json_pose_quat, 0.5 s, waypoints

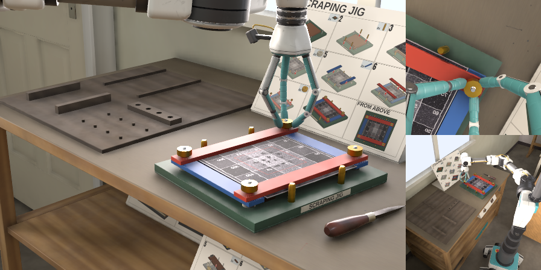R 623 -476 59, 0 0 -100, 90 -44 0, 21, tips 0 -18 198, 15 8 199, -13 9 198. Base. Camera -529 -984 508, 80 49 -36, 52 -85 0
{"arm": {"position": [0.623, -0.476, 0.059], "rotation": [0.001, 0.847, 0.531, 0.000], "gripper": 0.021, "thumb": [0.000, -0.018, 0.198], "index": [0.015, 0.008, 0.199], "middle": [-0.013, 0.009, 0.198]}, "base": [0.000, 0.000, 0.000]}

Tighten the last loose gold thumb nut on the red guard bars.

{"arm": {"position": [0.624, -0.476, 0.060], "rotation": [-0.001, 0.979, 0.202, 0.001], "gripper": 0.006, "thumb": [0.000, -0.002, 0.193], "index": [-0.005, -0.001, 0.191], "middle": [0.001, -0.008, 0.190]}}
